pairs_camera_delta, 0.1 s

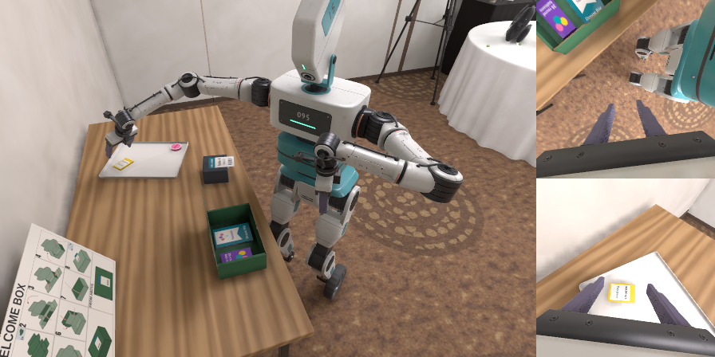R -703 -136 1490, -47 40 79, 58 -54 62, 97. L 189 82 1064, 10 66 75, 24 -74 62, 50. Base. Camera 953, 0 -76 -65

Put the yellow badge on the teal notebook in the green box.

R: position x=-3 y=+15 z=+11 rotation rx=-0.2 ry=-0.3 rz=+0.3 | L: position x=+0 y=+0 z=+0 | base forward=+0 left=+0 turn_left=+0.0
